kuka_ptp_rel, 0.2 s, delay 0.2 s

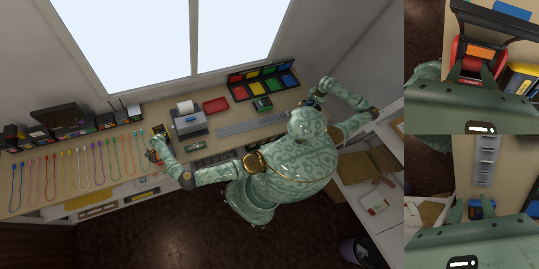R joints 101 85 -75 126 145 -128 -17, 374 -386 996, -1 0 -100, 97 26 -1, 39. L joints 111 90 -111 77 -116 95 -130, 386 648 866, 0 0 -100, 100 4 0, 43. Torso joints 254. Base. Camera -102 591 2043, 42 -18 -89, -33 -94 3

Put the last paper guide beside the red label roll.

R: PTP_REL {A1 -1.08, A2 -2.12, A3 -1.22, A4 -0.39, A5 -3.25, A6 2.86, A7 14.00}
R: GRIP(23.8)
L: PTP_REL {A1 1.79, A2 0.82, A3 4.01, A4 2.28, A5 -5.05, A6 7.65, A7 -1.94}
